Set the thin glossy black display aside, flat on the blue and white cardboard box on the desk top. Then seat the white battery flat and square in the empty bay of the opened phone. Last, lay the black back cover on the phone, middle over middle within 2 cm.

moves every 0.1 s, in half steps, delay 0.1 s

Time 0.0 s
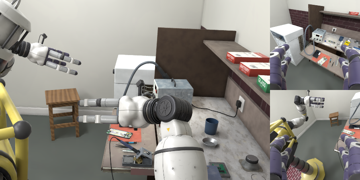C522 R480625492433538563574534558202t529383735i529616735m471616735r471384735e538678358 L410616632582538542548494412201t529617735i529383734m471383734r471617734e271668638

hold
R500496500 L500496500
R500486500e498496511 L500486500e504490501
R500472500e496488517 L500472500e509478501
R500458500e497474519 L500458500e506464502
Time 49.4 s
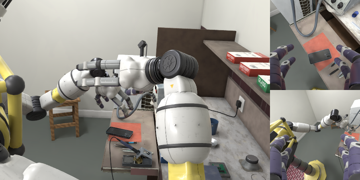C522 R480590492433538563574534558202t529383735i529616735m471616735r471384735e535651367 L478686639528587541583500444169t529598734i529402734m471402735r471598735e360683614

L500500500
hold
hold
hold
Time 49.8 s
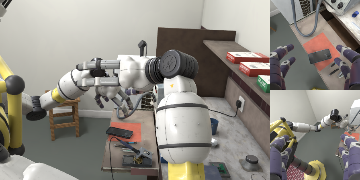C522 R480590492433538563574534558202t529383735i529616735m471616735r471384735e535651367 L478686639528587541583500444169t529598734i529402734m471402735r471598735e360683614

hold
hold
hold
hold
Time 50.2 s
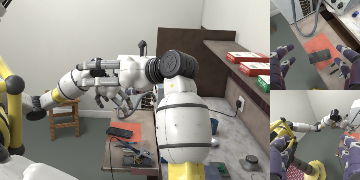C522 R480590492433538563574534558202t529383735i529616735m471616735r471384735e535651367 L478686639528587541583500444169t529598734i529402734m471402735r471598735e360683614

done
